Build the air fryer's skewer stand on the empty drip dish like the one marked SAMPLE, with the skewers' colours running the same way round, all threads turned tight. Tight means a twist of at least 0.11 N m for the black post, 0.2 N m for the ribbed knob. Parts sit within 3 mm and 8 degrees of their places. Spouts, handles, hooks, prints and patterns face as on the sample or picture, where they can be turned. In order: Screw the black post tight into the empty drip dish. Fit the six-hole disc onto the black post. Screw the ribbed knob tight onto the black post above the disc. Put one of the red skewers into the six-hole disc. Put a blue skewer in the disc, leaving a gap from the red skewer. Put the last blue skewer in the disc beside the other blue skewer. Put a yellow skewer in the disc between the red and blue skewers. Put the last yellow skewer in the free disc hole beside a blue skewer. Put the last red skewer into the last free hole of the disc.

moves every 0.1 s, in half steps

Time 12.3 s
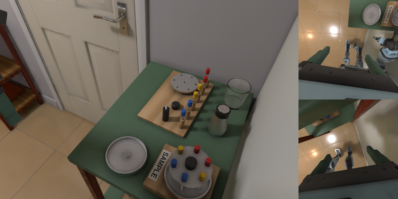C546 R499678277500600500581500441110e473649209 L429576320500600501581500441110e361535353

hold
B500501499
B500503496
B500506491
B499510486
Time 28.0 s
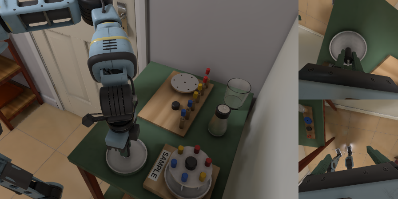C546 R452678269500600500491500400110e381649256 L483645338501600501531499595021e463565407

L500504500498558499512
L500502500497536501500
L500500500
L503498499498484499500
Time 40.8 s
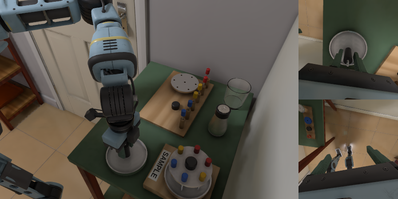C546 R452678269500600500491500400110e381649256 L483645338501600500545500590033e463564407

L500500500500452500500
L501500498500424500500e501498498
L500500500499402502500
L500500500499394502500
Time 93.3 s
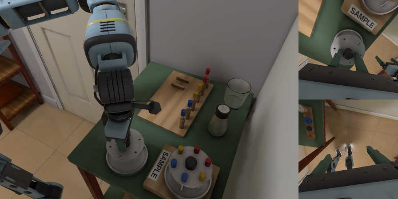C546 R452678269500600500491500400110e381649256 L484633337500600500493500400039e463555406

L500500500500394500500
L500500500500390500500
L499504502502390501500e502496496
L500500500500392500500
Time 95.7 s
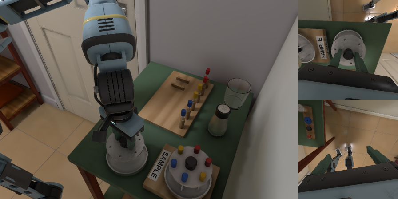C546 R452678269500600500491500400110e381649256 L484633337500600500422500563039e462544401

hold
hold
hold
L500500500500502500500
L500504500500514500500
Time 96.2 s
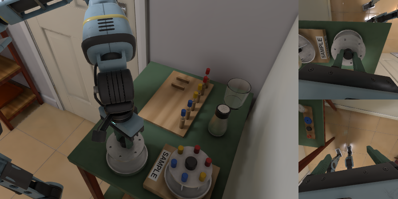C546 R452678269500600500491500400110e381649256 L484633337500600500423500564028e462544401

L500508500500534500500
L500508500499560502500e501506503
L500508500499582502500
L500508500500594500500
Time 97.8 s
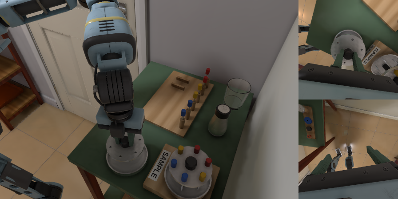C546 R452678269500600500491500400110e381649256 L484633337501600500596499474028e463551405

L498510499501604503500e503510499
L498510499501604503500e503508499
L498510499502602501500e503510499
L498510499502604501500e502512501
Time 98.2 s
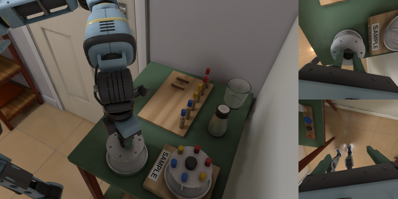C546 R452678269500600500491500400110e381649256 L484633337501600499551499414028e463553406

L498510499502604501500e502508496
L498510499502604501500e502506496
L498510499502600501500e502506494
L498510499502582501500
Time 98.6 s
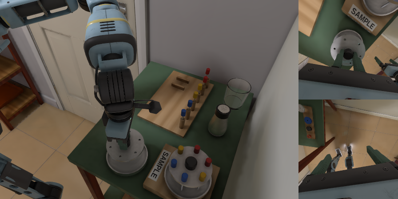C546 R452678269500600500491500400110e381649256 L484633337500600500477500403028e463554406

L498510499502560501500
L498510499500532500500
L498510499500512500500
hold
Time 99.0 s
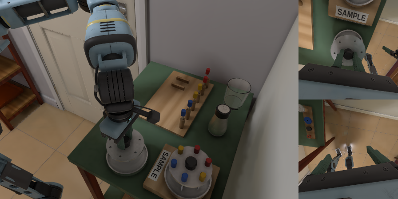C546 R452678269500600500491500400110e381649256 L484633337500600500451500413028e463554406

hold
L498504499
L498500499502500501511
L498500499502496501500
L498500499500490500500
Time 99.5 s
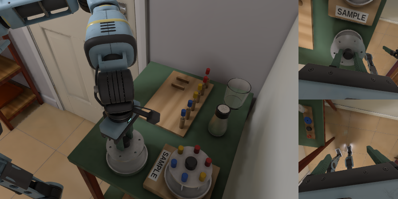C546 R452678269500600500491500400110e381649256 L484633337500600500452500412039e463554406

L500500500500472500500
L502500501500452500500
L500500500500426500500
L500500500500402500500e500490496
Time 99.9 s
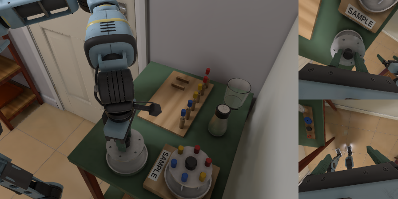C546 R452678269500600500491500400110e381649256 L484633337500600500486500401039e463554406

L500502500500392500500
L500500500500392500500
L499502502502392501500
L499500502502392501500e501488494
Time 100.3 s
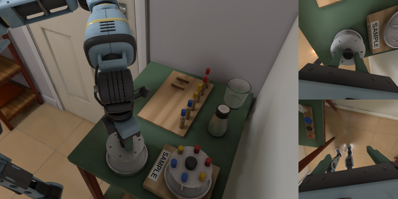C546 R452678269500600500491500400110e381648256 L484633337500600500562500421039e463553405

L500500500500390500500
L501500498501392498500
L500500500501390498500
L500500500500392500500e500490496
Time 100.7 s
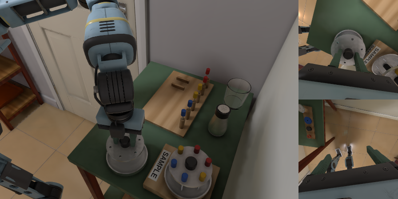C546 R452678269500600500491500400110e381649256 L484633337500600500600500492039e463551405

L500500500500390500500
L500500500500392500500
L500500500500392500500e499486493
L500502500500392500500
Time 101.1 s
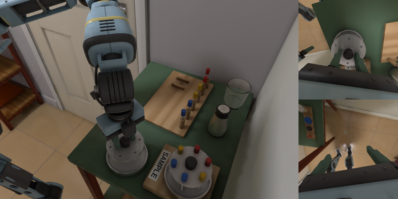C546 R452678269500600500491500400110e381649256 L484633337500600500574500567039e462549404

L500500500501390498500
L499502502502392501500
L500500500500392500500
L500500500500390500500e499486491
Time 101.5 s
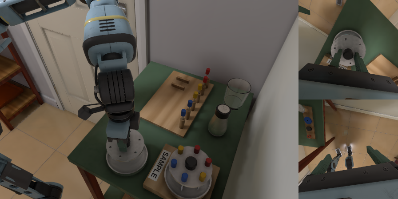C546 R452678269500600500491500400110e381649256 L484634337500600500500500600039e462547403

L500500500501392498500
L500500500503396499500
L500500500500414500500
L500500500500438500500
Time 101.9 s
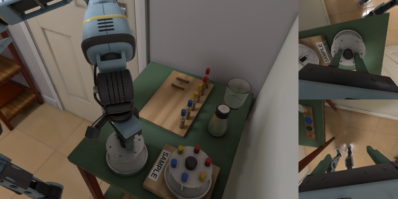C546 R452678269500600500491500400110e381649256 L484634337500600500433500574039e462544401

L500500500500466500500
hold
hold
L500500500500500500461
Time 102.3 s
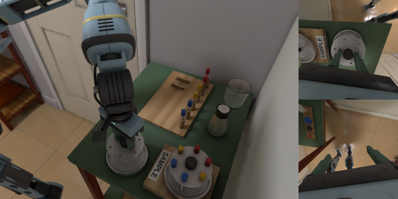C546 R452678269500600500491500400110e381649256 L484633337500600500422500563039e462544401

hold
hold
hold
L500500500500504500500
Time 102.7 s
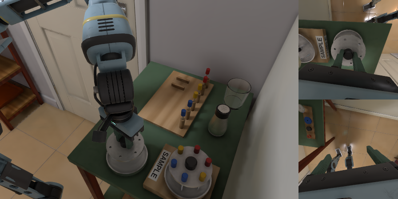C546 R452678269500600500491500400110e381649256 L484633337500600500422500563028e462544401

L500504500500516500500
L500508500500534500500e501502498
L500508500500560500500
L500508500499582502500
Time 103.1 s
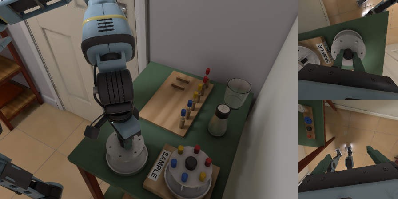C546 R452678269500600500491500400110e381649256 L484634337500600500447500585028e462544401

L500508500499594502500
L500508500500600500500
L500508500499604502500e502514505
L500508500499604502500e502508501
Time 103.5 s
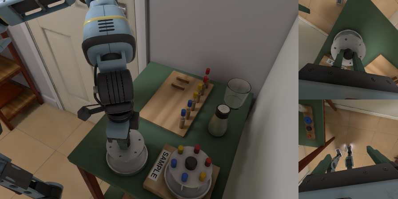C546 R452678269500600500491500400110e381649256 L484634337501600500519500598028e462547403

L500508500499604502500
L500508500499604502500
L500508500499604502500
L500508500499604502500
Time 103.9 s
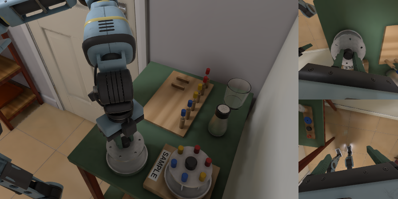C546 R452678269500600500491500400110e381649256 L484634337501600500582499557028e463549404

L500508500499604502500e502510501
L500510500501604503500e502510501
L498510499501606503500e503510499
L500500500500482500500e500498500
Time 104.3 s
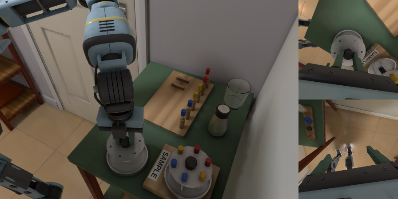C546 R452678269500600500491500400110e381649256 L484634337501600500600499494028e463551405

hold
hold
hold
hold
L500506500500506500500
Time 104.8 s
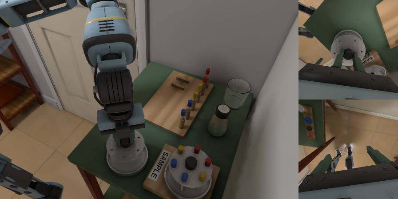C546 R452678269500600500491500400110e381649256 L484634337501600500598499521028e463550405

L500512500500514500500
L500514500500528500500
L500514500500542500500
L500514500500548500500
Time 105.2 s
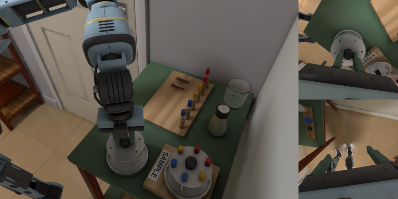C546 R452678269500600500491500400110e381649256 L484634337501600500600499502028e463551405

L500514500500548500500
L500514500500548500500
L499514502502550501500e501504498
L500514504502550501500e501502498
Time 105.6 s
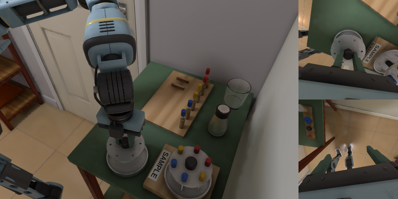C546 R452678269500600500491500400110e381649256 L484634337501600499595499469028e463552405

L498514504500546500500
L498514504500530500500
hold
hold
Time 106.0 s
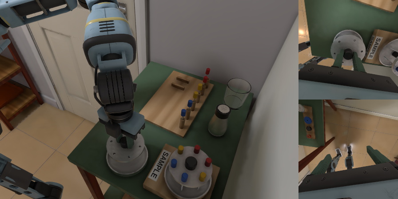C546 R452678269500600500491500400110e381649256 L484634337501600499587499450028e463552405

L501506503500526500500
L501502503500550500500
L499500502500558500500
L500500500500556500500
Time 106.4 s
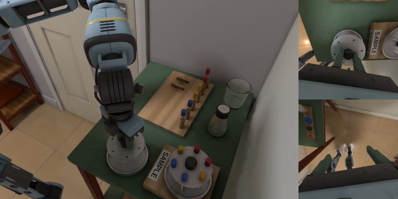C546 R452678269500600500491500400110e381649256 L484634337501600499570499428028e463552406

L501500498500556500500
L499500497500556500500e501498498
L498500499500556500500
L500500500500552500511
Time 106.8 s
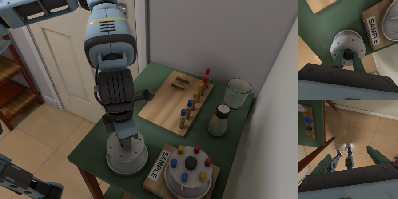C546 R452678269500600500491500400110e381649256 L484634337500600499535499406028e463553406

L502500501500532500500
hold
L500502500500502500500
L498500499
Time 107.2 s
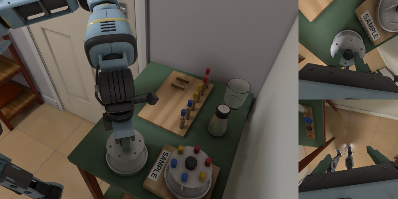C546 R452678269500600500491500400110e381649256 L484634337500600499521499402039e463553406

L498490499
L499480502
L505470504501498498500
L511466509502496496500
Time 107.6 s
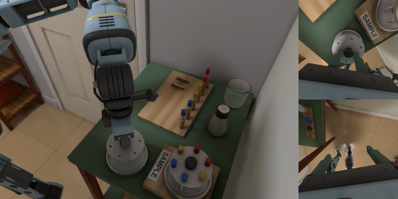C546 R452678269500600500491500400110e381649256 L484630337501600499521499402039e462551407

L528470527503492493500
L545476547505488489500e486480522
L561480565507486488500e483482530
L572484576507484488490e484492532
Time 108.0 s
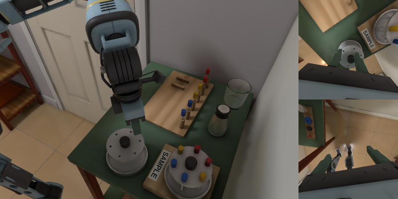C546 R452678269500600500491500400110e381649256 L493623347508600503529501404039e459547411

L576490582507486490500e486502533
L576490582505488489500e485500531
L578490583505488489500
L578492581505490489500
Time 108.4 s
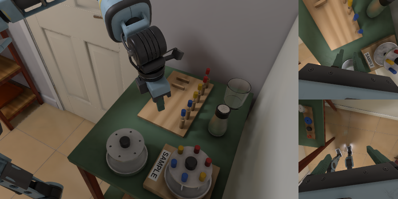C546 R452678269500600500491500400110e381649256 L510621365515598508539501408029e456547418

L577498580506490492500
L577494580506490492500
L576494582504490491500
L574496581505490489500
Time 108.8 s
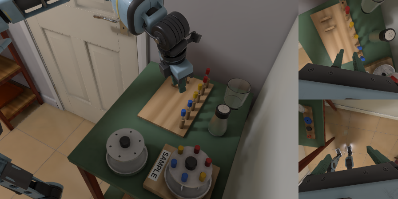C546 R452678269500600500491500400110e381649256 L527620383521597513545502411029e456550420

L576498582505490489500
L577498580505488489500e512512483
L577500579507488490500e516516472
L575502575507488488500e521524466
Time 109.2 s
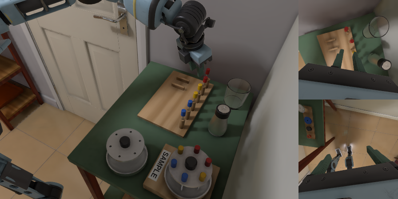C546 R452678269500600500491500400110e381649256 L543619401526595519553502415029e458554416

L566506569505488487500e521526466
L554508558505488487500e521526466
L534514536504490491500
L521512518503494493500
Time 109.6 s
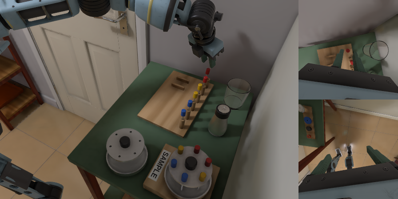C546 R452678269500600500491500400110e381649256 L555621414532592525560500420029e462560410

L508508506
L502504501501498498500
L501500498
hold
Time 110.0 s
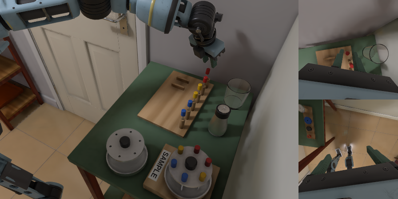C546 R452678269500600500491500400110e381649256 L556622415533591526562500421029e462561409

L501502498
L500512500
L500524500
L502536501
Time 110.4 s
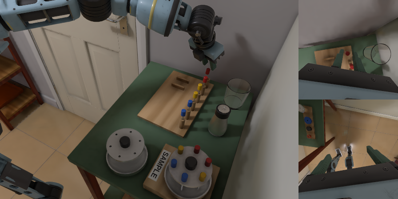C546 R452678269500600500491500400110e381649256 L556626414533591526562500421029e463562408

L502542501
L500536500
L500524500
hold
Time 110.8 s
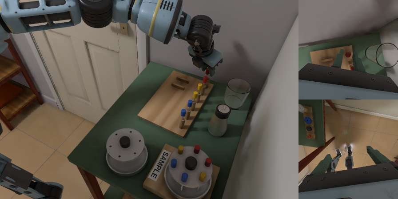C546 R452678269500600500491500400110e381649256 L556632415533591526562500421029e463566407

hold
L500500500
L499500502502500501471
hold
L500500500500500500500
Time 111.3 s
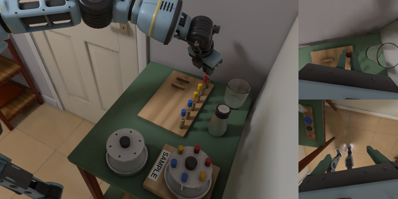C546 R452678269500600500491500400110e381649256 L556632415533591527562501421013e463567407

hold
hold
hold
hold
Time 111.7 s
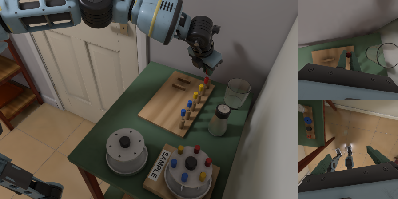C546 R452678269500600500491500400110e381649256 L556632415533591526562500421013e463567407

hold
L500490500
L500476500
L500456500
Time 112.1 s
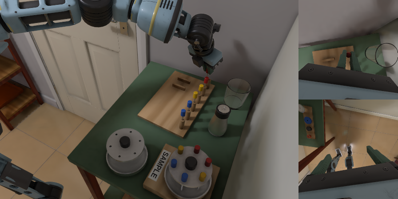C546 R452678269500600500491500400110e381649256 L556630415533591526562500421013e463565407

L499440497500502500500
L495430491500512500500
L486432483500522500500
L469444465500534500500
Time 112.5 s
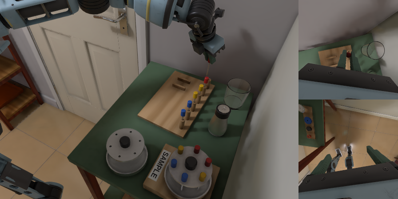C546 R452678269500600500491500400110e381649256 L555616413535591524555500416013e460556413

L452456449500542500500
L438466437500546500500
L429474426499546502500
L425482420499544502500
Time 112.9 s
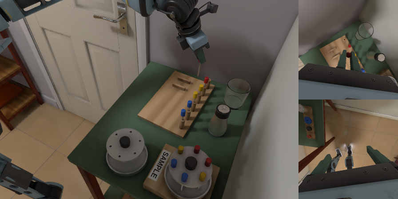C546 R452678269500600500491500400110e381649256 L542608399541590511524501403013e451549426

L423488420499540502500e468480534
L422492419499538502500e474482526
L422496419499534502500e478488521
L421498421499532502500e486492513
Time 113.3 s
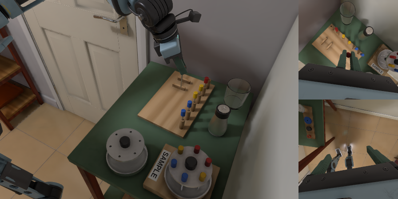C546 R452678269500600500491500400110e381649256 L525606382542591499496501400013e446545433

L423500421499530502500e490492509
L421502421500530500500e494490504
L422500419500532500500
L422502419499534502500
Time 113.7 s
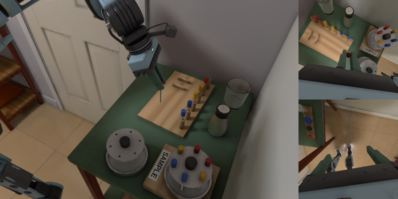C546 R452678269500600500491500400110e381649256 L508606364541590489473501404013e444543433

L423504421499538502500
L429510431499538502500
L442512443499534502500
L459514459499528502500
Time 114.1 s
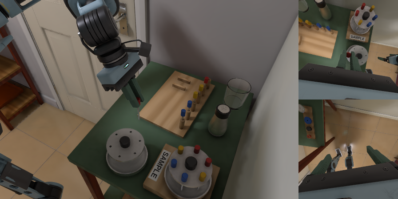C546 R452678269500600500491500400110e381649256 L493608349536591479448500415013e446543431

L477514477500520500500e504500495
L491510490498510499500
L497504497498504499500
hold
